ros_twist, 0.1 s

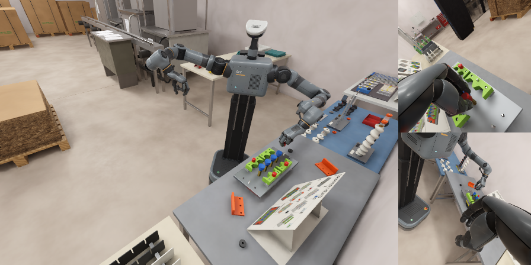R 448 -379 411, 1 0 -100, -8 100 0, 30, tips 17 24 124, 26 70 125, 6 70 124, -13 41 66. L 474 268 190, -7 -5 -100, -61 80 0, 13, tips 16 -30 124, 25 -59 126, 6 -60 124, -14 -43 56. Base. Camera 1416 -26 898, -77 -19 -61, -25 97 2

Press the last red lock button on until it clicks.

right_twist: {linear: {x: 0.000, y: 0.000, z: 0.000}, angular: {x: 0.00, y: 0.00, z: 0.00}}
right_gripper: {position: 0.030}
right_thumb: {thumb_x: 0.000, thumb_y: 0.000, thumb_z: 0.000}
right_index: {index_x: 0.000, index_y: 0.000, index_z: 0.000}
right_middle: {middle_x: 0.000, middle_y: 0.000, middle_z: 0.000}
right_ring: {ring_x: 0.000, ring_y: 0.000, ring_z: 0.000}
left_twist: {linear: {x: 0.036, y: -0.207, z: -0.043}, angular: {x: -0.02, y: 0.04, z: -0.59}}
left_gripper: {position: 0.000}
left_thumb: {thumb_x: 0.000, thumb_y: 0.000, thumb_z: 0.000}
left_index: {index_x: 0.000, index_y: 0.000, index_z: 0.000}
left_middle: {middle_x: 0.000, middle_y: 0.000, middle_z: 0.000}
left_ring: {ring_x: 0.000, ring_y: 0.000, ring_z: 0.000}
cmd_vel: {linear: {x: 0.000, y: 0.000}, angular: {z: 0.00}}
